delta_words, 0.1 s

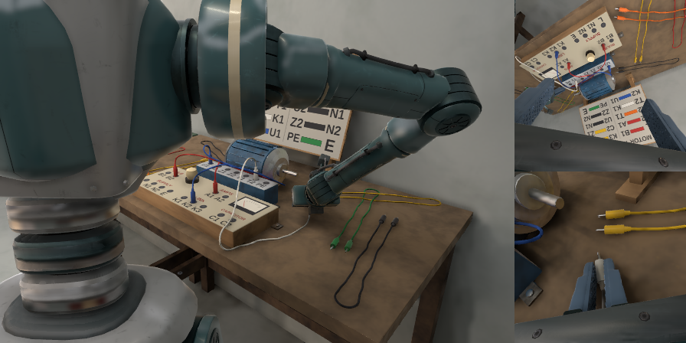R 140 441 888, -3 57 82, 100 0 3, 11. L -403 55 866, 43 85 30, -15 -26 95, 110. Base. Camera 456, 0 37 93, 100 0 0

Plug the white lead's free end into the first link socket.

R left 1 up 19 away 1 tipnear 1 close 11 L right 0 B500500500
